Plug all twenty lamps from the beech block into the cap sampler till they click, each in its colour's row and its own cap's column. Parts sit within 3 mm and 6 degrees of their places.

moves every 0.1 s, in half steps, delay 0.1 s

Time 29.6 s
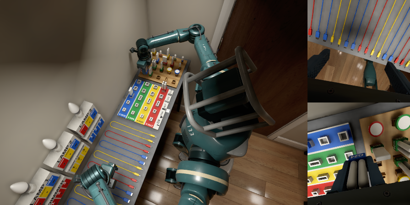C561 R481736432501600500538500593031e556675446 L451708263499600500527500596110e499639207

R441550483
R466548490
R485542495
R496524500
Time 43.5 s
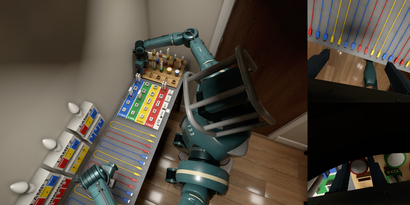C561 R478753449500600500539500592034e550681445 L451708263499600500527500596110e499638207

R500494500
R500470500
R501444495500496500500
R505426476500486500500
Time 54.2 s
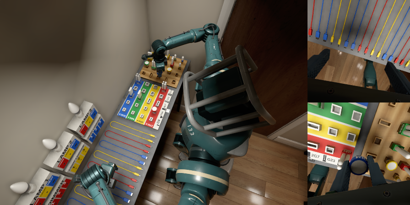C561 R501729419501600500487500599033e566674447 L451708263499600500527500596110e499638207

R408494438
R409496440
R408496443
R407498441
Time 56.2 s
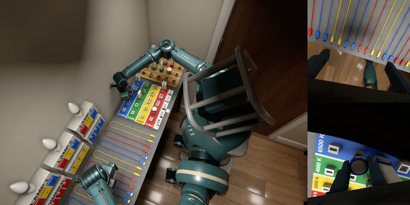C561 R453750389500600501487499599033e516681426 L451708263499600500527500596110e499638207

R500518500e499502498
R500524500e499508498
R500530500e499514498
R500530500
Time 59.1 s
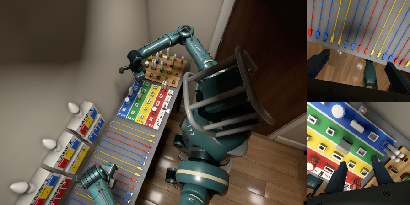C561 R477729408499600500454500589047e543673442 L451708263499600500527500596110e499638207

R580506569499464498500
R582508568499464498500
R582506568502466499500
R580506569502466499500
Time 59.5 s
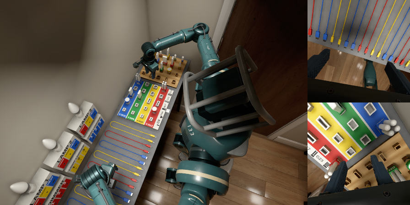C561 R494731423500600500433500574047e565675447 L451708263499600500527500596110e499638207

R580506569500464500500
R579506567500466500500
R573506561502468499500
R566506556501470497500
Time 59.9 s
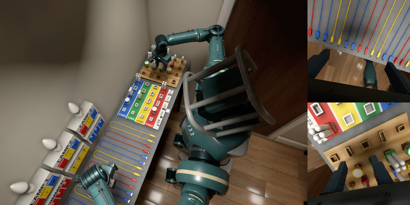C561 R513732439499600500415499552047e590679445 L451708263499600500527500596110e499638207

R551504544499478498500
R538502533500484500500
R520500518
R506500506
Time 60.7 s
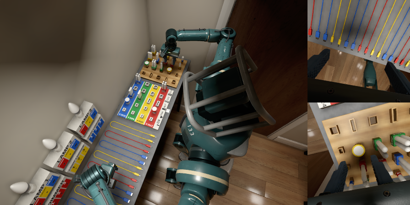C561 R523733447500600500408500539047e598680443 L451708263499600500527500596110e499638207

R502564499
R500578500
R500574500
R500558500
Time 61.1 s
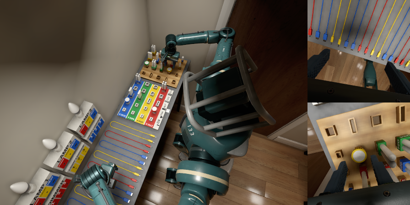C561 R523746447500600501407500538047e597680443 L451708263499600500527500596110e499638207

R500538500
R499520498
hold
hold
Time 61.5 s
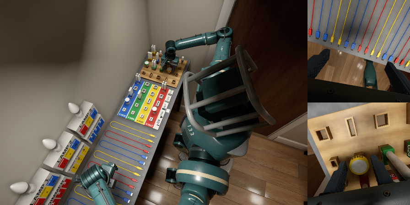C561 R523753447500600501407500538047e596680444 L451708263499600500527500596110e499638207

hold
R500498500500500500460
R500498500500500500460
R500500500500500500460
R500500500500500500464
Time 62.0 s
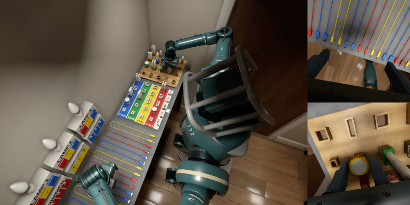C561 R523753447500600501407500538036e596680444 L451708263499600500527500596110e499638207

hold
hold
R500484500500502500500e505506497
R499454498e509506495
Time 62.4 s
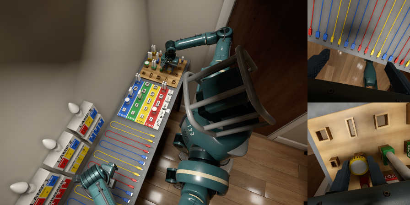C561 R523752447500600501408500538034e596680443 L451708263499600500527500596110e499638207

R493430488500508500500e505502497
R482418469500520500500e490498503
R473428453500530500500
R467452443500534500500
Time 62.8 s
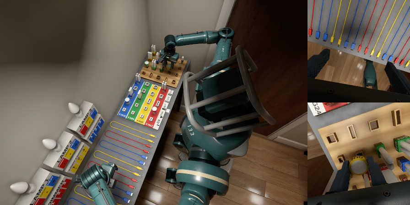C561 R521738443500600501412499547034e596680443 L451708263499600500527500596110e499638207

R464474440499538498500
R463488438499540498500
R464496440498540501500
R465502437498540501500
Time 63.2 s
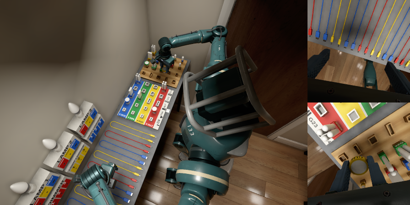C561 R513733430501600501429500570034e587679446 L451708263499600500527500596110e499638207

R466504439500538500500
R464504440500538500500e441486502
R462502439498540501500
R464502440498540501500
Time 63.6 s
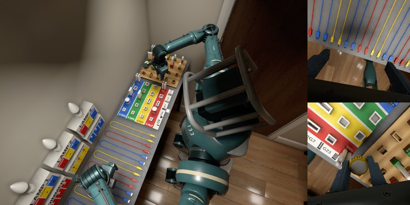C561 R505733416501600500454500589034e572676448 L451708263499600500527500596110e499638207

R465504437500540500500
R464502440500540500500
R464502440500538500500
R464502440498538501500
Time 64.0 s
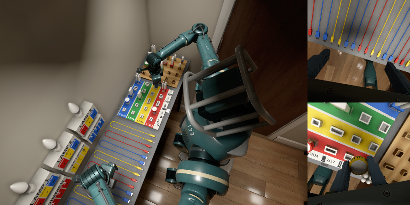C561 R498734404501600500478500598034e561675447 L451708263499600500527500596110e499638207

R463504438498540501500
R464506440500540500500e433488481
R466510439500540500500
R464514440500540500500
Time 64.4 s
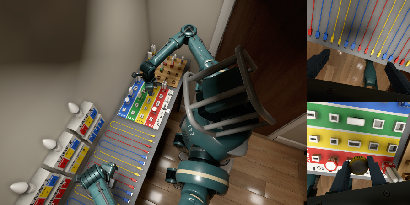C561 R490735391501600500507500600034e546673443 L451708263499600500527500596110e499638207

R465526441498538501500
R468540445499534503500
R476548456501528502500
R488548475500516500500
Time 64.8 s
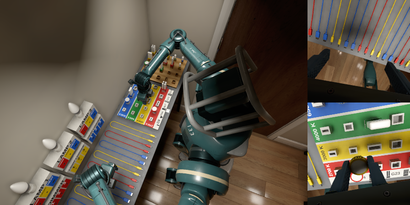C561 R483742379500600500533500594034e531675437 L451708263499600500527500596110e499638207

R495536491
R498518501
hold
hold
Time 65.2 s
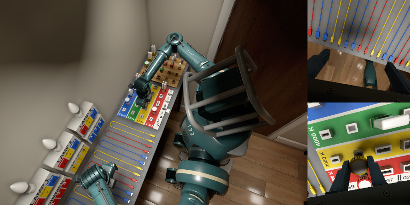C561 R482748377500600500537500593034e528679435 L451708263499600500527500596110e499638207

hold
R500502500
R500508500500502500500
R500514500
R498518501
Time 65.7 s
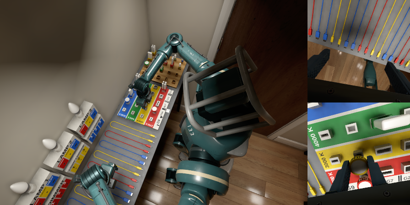C561 R482749377500600500538500592034e528679435 L451708263499600500527500596110e499638207

R498518501
R500518500
R500524500
R500530500
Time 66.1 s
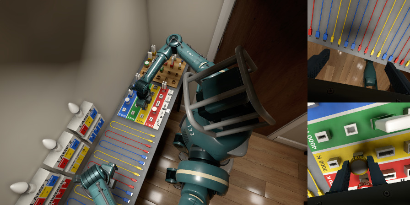C561 R482752377500600500538500592034e527681434 L451708263499600500527500596110e499638207

R500532500
R500532500
Re496504498
hold
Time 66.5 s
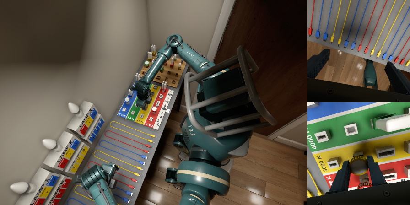C561 R482752377500600500538500592034e527681434 L451708263499600500527500596110e499638207

hold
R501514502
R501498502
R500496500
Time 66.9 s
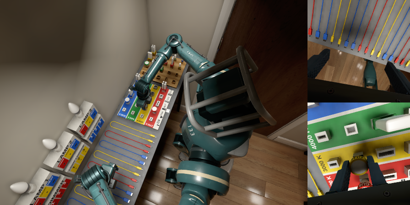C561 R482752377500600500538500592034e527680434 L451708263499600500527500596110e499638207

R500494500
hold
hold
R500494500500498500512
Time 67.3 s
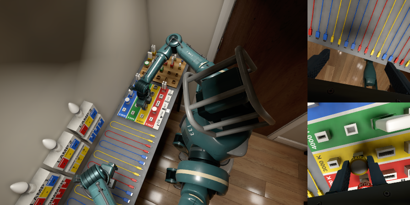C561 R482752377500600500538500592034e527680434 L451708263499600500527500596110e499638207

hold
hold
hold
R501498502
R501472502
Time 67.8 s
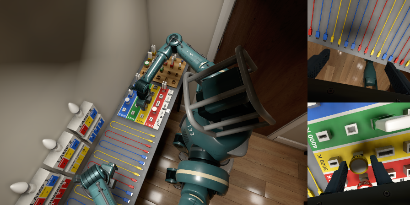C561 R482752377500600500537500593046e527679434 L451708263499600500527500596110e499638207

R502440503
R508418521
R516416544
R525432571
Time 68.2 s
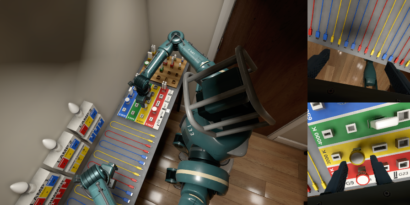C561 R483741379500600500537500593046e530675436 L451708263499600500527500596110e499638207

R532458590
R538482603502502499500e592494534
R539496605
R539504605
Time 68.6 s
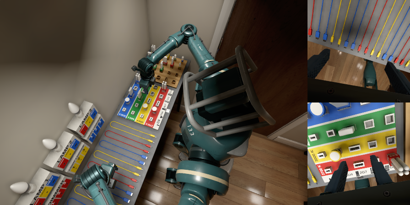C561 R490730400500600500538500592046e553672445 L451708263499600500527500596110e499638207

R540506607
R539506605
R539506605
R539506605
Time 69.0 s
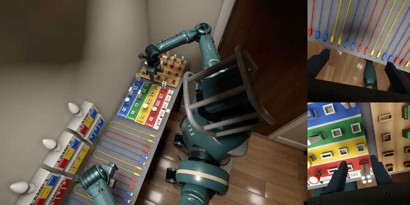C561 R499731422500600500538500592046e571676448 L451708263499600500527500596110e499638207

R540506607
R536506600
R531504588
R527504573
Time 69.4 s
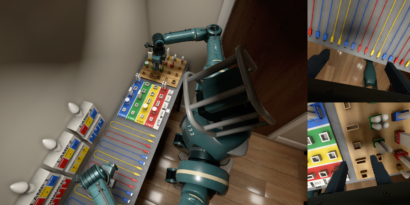C561 R507733444500600500538500592046e582678447 L451708263499600500527500596110e499638207

R519502552
R509502527
hold
hold
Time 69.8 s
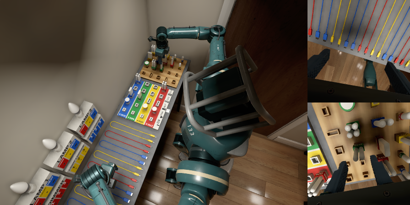C561 R510733453500600500538500592046e585678446 L451708263499600500527500596110e499638207

hold
hold
R499534498
R499568498
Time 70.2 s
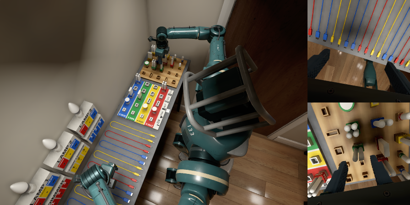C561 R510734453500600500538500592046e585678446 L451708263499600500527500596110e499638207

R500586500
R500582500
R500564500
R501542502
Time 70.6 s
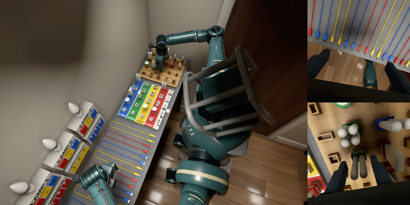C561 R510751453500600500538500592046e582680447 L451708263499600500527500596110e499638207

R500520500
hold
hold
hold
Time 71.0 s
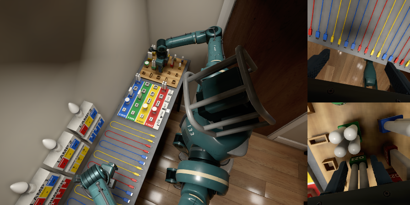C561 R510755453500600501538499592046e582680447 L451708263499600500527500596110e499638207

R500498500499500498460
R500498500499500498460
R500500500500500500460
R500500500501500502467
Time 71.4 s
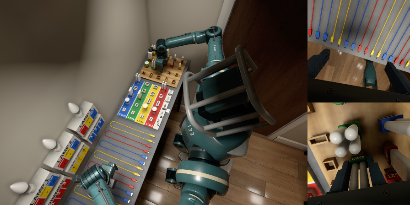C561 R510755453501600500538500592031e582680447 L451708263499600500527500596110e499638207

hold
hold
R500496500
R500470500
R498440497
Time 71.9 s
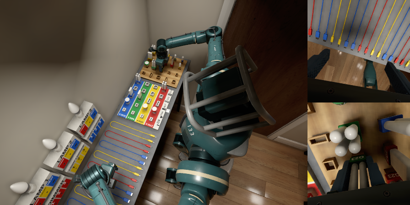C561 R510754453500600500538499592031e583680447 L451708263499600500527500596110e499638207

R488418484
R475414466
R456440440e459486505 Le500500500
R442474421e439484506
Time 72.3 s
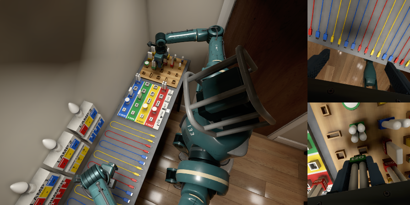C561 R508739449500600500538500592031e582679447 L451708263499600500527500596110e499638207

R437502412e425484502
R437520409e421490500
R436526410498500501500e416498496
R436530410e413504491
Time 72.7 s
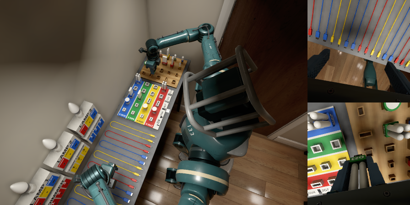C561 R493738429501600501538499592031e562676447 L451708263499600500527500596110e499638207

R440530417e417502486
R447530427e422504481
R462530448e444504484
R476530468e466508490
